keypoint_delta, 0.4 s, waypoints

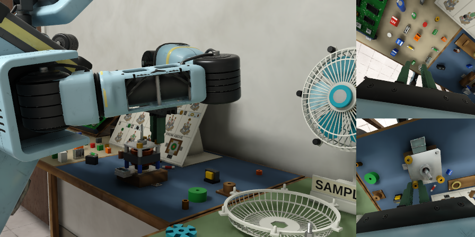R -54 249 1129, 0 100 0, -66 0 75, 15. L -379 200 1407, 0 100 0, 88 0 -47, 29. Base. Camera 371, 0 17 99, 100 -1 0

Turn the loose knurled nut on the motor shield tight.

R499501500471500506527500493 L500500500 B500500500
